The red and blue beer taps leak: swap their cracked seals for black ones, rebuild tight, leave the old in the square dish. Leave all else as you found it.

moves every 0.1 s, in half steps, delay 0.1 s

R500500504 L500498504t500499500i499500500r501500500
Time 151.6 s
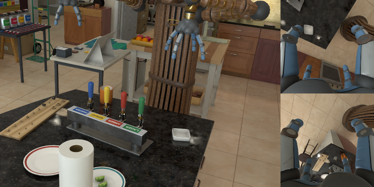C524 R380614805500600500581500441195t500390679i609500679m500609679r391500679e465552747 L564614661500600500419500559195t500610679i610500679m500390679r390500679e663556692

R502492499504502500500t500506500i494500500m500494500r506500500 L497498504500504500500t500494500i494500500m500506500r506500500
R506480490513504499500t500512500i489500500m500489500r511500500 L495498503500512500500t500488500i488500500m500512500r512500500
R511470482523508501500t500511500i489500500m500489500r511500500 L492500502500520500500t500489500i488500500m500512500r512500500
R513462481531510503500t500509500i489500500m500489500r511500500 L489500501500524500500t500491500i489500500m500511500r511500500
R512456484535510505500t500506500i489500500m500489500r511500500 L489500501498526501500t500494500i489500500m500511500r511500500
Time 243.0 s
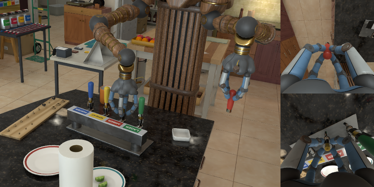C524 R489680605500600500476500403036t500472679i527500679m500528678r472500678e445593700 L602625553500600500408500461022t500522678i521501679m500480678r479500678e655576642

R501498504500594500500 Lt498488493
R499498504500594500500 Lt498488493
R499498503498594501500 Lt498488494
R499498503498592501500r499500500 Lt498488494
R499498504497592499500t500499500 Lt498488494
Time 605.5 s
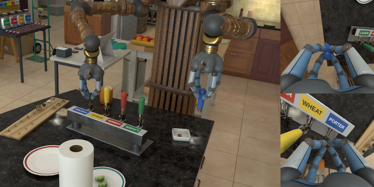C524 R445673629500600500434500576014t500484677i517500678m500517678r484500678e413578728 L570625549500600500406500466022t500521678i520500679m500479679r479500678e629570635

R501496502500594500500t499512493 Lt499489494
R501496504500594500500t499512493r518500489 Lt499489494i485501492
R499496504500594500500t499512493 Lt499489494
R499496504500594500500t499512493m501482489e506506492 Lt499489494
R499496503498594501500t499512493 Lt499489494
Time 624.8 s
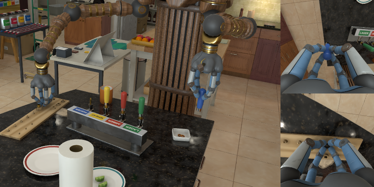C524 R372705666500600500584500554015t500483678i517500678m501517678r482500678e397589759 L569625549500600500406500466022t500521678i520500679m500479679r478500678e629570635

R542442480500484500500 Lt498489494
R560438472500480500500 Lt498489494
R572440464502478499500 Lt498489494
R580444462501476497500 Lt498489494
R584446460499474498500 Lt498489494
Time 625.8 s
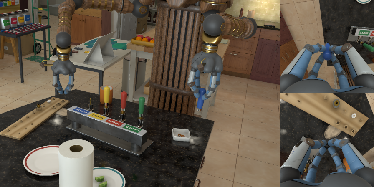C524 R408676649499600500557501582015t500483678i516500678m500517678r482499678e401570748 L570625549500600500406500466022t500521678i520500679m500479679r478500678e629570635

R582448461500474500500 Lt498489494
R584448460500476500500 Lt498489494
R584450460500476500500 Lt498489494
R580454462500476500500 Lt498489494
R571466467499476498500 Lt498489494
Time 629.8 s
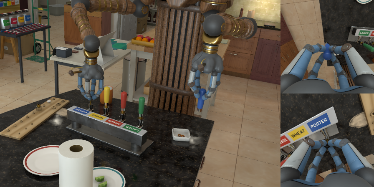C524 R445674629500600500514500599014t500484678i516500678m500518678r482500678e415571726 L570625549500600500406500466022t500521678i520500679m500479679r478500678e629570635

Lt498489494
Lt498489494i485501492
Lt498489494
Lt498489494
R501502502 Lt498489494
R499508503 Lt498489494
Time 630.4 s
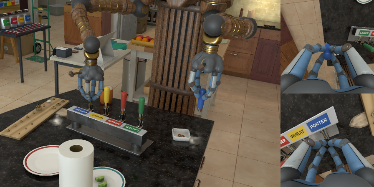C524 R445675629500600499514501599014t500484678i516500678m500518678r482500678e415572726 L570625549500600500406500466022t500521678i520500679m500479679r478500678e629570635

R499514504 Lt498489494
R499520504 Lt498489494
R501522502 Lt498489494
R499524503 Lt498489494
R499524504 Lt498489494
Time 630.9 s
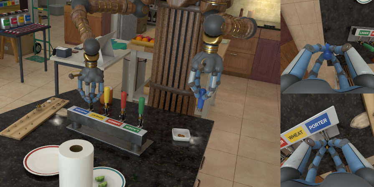C524 R445678629500600499514501599014t500484678i516501678m500518678r482500678e416574725 L570625549500600500406500466022t500521678i520500679m500479679r478500678e629570635

R501520504 Lt498489494
R501516504 Lt498489494
R499510504 Lt498489494
Rm499486492r513498493 Lt498489494
Lt498489494
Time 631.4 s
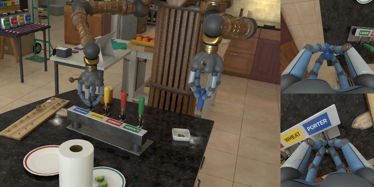C524 R445682629500600500514500599014t500484678i516501678m500518678r482500678e416576725 L570625549500600500406500466022t500521678i520500679m500479679r478500678e629570635

Lt498489494
Ri488501494m499487493r512498494 Lt498489494
Rt500504498i494501497m499494497r506499497 Lt498489494
R499500503t500499500i501500500m500500501r500501500 Lt498489494
Rm500501500r499500500 Lt498489494
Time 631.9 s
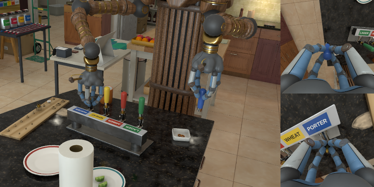C524 R445682629500600499514501599015t500484678i517501678m500518678r482500678e416577725 L570625549500600500406500466022t500521678i520500679m500479679r478500678e629570635

Rt500499500i501500500m500501500r498500500 Lt498489494
R501498504t500498500i502500500m500502499r498499500 Lt498489494
Rt500497500i503500500m500503500r497499500 Lt498489494
R499494503t500492500i508500500m500507500r493500500 Lt498489494
R499488503t500494500i507500500m500505500r495500500 Lt498489494
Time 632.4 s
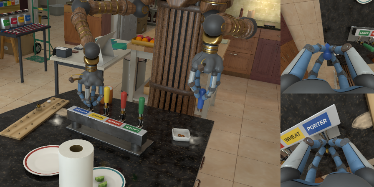C524 R445682629500600500514500599021t500480678i519500678m500521678r479500678e416576725 L570625549500600500406500466022t500521678i520500679m500479679r478500678e629570635

R501476504500494500500 Lt498489494
R501464504500484500500t500499501 Lt498489494
R499454504500478500500 Lt498489494
R499450504500478500500 Lt498489494
R492444507500480500500 Lt498489494
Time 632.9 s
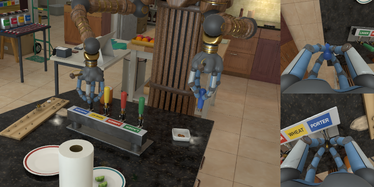C524 R445675629500600499504501600032t500474679i526500678m500526678r474500678e415572726 L570625549500600500406500466022t500521678i520500679m500479679r478500678e629570635

R482436516500482500500 Lt498489494
R463446529500484500500 Lt498489494
R446464541502488499500 Lt498489494
R431490552502492499500 Lt498489494
R420512559500494500500 Lt498489494
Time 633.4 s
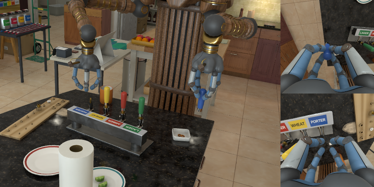C524 R437661635499600500487500599032t500474679i526500679m500526678r474500678e411564734 L570625549500600500406500466022t500521678i520500679m500479679r478500678e629570635

R415528563500494500500 Lt498489494
R415532563500494500500 Lt498489494
R417532562500494500500 Lt498489494i485500492
R419532562500494500500 Lt498489494
R419532562500494500500 Lt498489494
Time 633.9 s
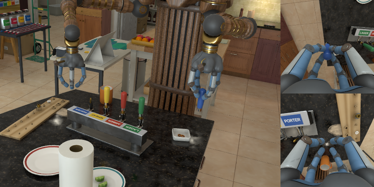C524 R415668651500600499481501598032t500474679i526500679m500526678r474500678e400567751 L569625549500600500406500466022t500521678i520500679m500479679r478500678e629570635

R417532562500494500500 Lt498489494
R417532561500494500500 Lt498489494
R417532561500494500500 Lt498489494
R421536561501494502500 Lt498489494
R424542558501494502500 Lt498489494
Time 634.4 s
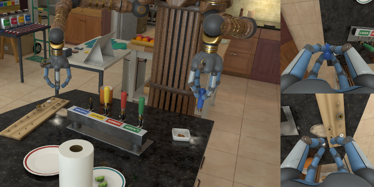C524 R391678667500600499475501597032t500474679i526500679m500526678r474500678e394572767 L569625549500600500406500466022t500521678i520500679m500479679r478500678e629570635

R439548547500492500500 Lt498489494
R458554532500488500500 Lt498489494
R478554517501482502500 Lt498489494
R494548508501480502500 Lt498489494
R501532502501484502500 Lt498489494
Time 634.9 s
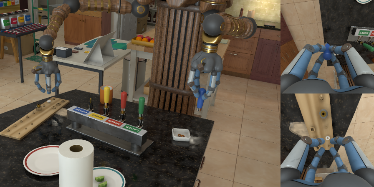C524 R376692678500600500465500594032t500474679i526500679m500526678r474500678e392581774 L569625549500600500406500466022t500521678i520500679m500479679r478500678e629570635

R503516501 Lt498489494
R503504501 Lt498489494
R503500503498500501500 Lt498489494
R503500501 Lt498489494
Lt498489494
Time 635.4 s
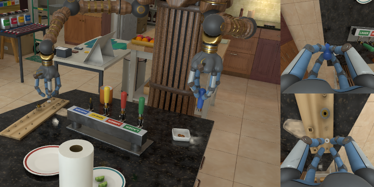C524 R376697678500600500458500591032t500474679i526500679m500526678r474500678e392584774 L569625549500600500406500466022t500521678i520500679m500479679r478500678e629570635

Lt498489494i485501492
Lt498489494m499517491
Lt498489494
Lt498489494
Lt498489494
Lt498489494
Lt498489494
R504498501 Lt498489494
Lt498489494
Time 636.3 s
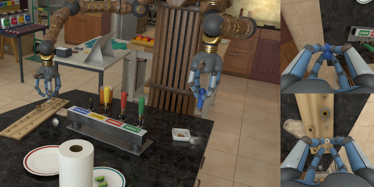C524 R376697678500600499458500591032t500474679i526500679m500526678r474500678e392585774 L569625549500600500406500466022t500521678i520500679m500479679r478500678e629570635

Lt498489494
Lt498489494
Lt498489494m500517491
Lt498489494
R504506505 Lt498489494
R502516508 Lt498489494
R502526506 Lt498489494
R503532501 Lt498489494
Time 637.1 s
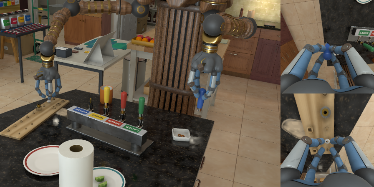C524 R376700678500600500458500591032t500474679i526500679m500526678r474500678e392586774 L569625549500600500406500466022t500521678i520500679m500479679r478500678e629570635

R503530501 Lt498489494
R501522502 Lt498489494
R503516501 Lt498489494
R503510501 Lt498489494
R503504501 Lt498489494
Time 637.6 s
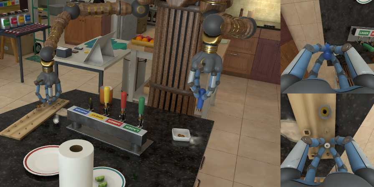C524 R377707678500600500458500591032t500474679i526500679m500526678r474500678e393590772 L569625549500600500406500466022t500521678i520500679m500479679r478500678e629570635

Lt498489494
Lt498489494
Lt498489494
Rt500504499i497500500m500498500r502500500 Lt498489494
Rt500506499i496500500m500496500r504500500 Lt498489494
Rt500505500i496500500 Lt498489494
Rt500504500i495500500m500496500r504500500 Lt498489494
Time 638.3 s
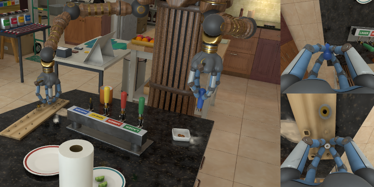C524 R377708678500600499458500591025t500479678i524500679m500523679r477500678e393591772 L569625549500600500406500466022t500521678i520500679m500479679r478500678e629570635

Rt500504500i495500500m500496500r504500500 Lt498489494
Rt500505500i495500500m500496500r504500500 Lt498489494
Rt500504500i495500500m500495500r504500500 Lt498489494
Rt500499500i495500500m500499500r505500500 Lt498489494
Rt500502499i498500499m500497499r502500499 Lt498489494
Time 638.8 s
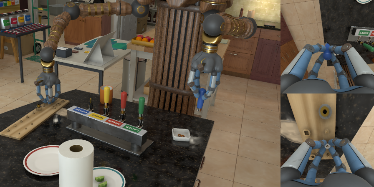C524 R377707678500600499458500591017t500483679i518500679m500520680r481500679e393591772 L569625549500600500406500466022t500521678i520500679m500479679r478500678e629570635

Rt500506497i493500496m500492496r507500496 Lt498489494
Rt500510495i488500492m500487493r512501493 Lt498489494
Rt500511494i485499491m500484491r514501492 Lt498489494
R501494502i486499492 Lt498489494
R501484502i487499493m501485492 Lt498489494
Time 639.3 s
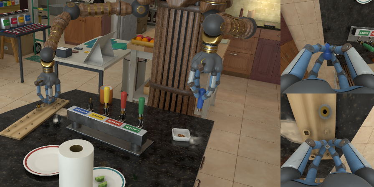C524 R377708678500600500458500591014t500485678i516501678m499518679r482500678e393591772 L569625549500600500406500466022t500521678i520500679m500479679r478500678e629570635

R504472501e501498496 Lt498489494
R513460496500504500500 Lt498489494
R524450488502506499500 Lt498489494
R539442473 Lt498489494
R557438461 Lt498489494
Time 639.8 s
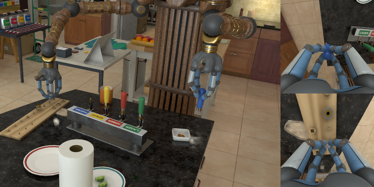C524 R380698676500600500461500592014t500485678i516500678m500518679r483500678e393587773 L569625549500600500406500466022t500521678i520500679m500479679r478500678e629570635

R569442453500498500500 Lt498489494
R576444448500496500500 Lt498489494
R580446447500496500500 Lt498489494
R576446448500496500500 Lt498489494
R578448448 Lt498489494
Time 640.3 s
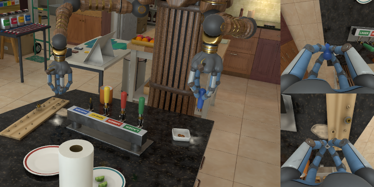C524 R399682662499600500458500591014t500485678i516500678m500518679r483500678e395577763 L569625549500600500406500466022t500521678i520500679m500479679r478500678e629570635

R578448448500496500500 Lt498489494
R580448447 Lt498489494
R578448448499496498500 Lt498489494
R576448448499496498500 Lt498489494
R578450448500496500500 Lt498489494
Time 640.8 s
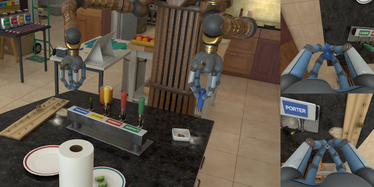C524 R420668647500600500455500589014t500485678i516500678m500518679r483500678e401570748 L570625549500600500406500466022t500521678i520500679m500479679r478500678e629569635

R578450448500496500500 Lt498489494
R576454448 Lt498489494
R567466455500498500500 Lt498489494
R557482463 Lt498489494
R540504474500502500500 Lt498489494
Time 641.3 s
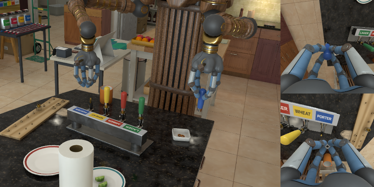C524 R441657632499600500453500588014t500485678i516500678m501518679r483500678e411565733 L570625549500600500406500466022t500521678i520500679m500479679r478500678e629569635

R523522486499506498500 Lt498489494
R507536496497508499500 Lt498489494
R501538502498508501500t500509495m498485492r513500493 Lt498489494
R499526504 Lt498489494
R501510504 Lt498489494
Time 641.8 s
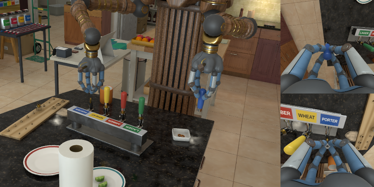C524 R445665629500600500458500591014t500485678i517502678m501518679r483499678e415568727 L570625549500600500406500466022t500521678i520500679m500479679r478500678e629569635

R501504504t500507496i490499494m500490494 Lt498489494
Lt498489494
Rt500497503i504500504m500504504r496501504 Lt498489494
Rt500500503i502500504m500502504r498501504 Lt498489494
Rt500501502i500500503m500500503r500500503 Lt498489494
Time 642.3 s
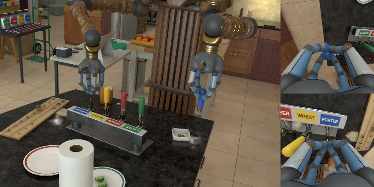C524 R445666629500600500458500591006t500487678i513500677m500513677r486500677e415569727 L570625549500600500406500466022t500521678i520500679m500479679r478500678e629569635

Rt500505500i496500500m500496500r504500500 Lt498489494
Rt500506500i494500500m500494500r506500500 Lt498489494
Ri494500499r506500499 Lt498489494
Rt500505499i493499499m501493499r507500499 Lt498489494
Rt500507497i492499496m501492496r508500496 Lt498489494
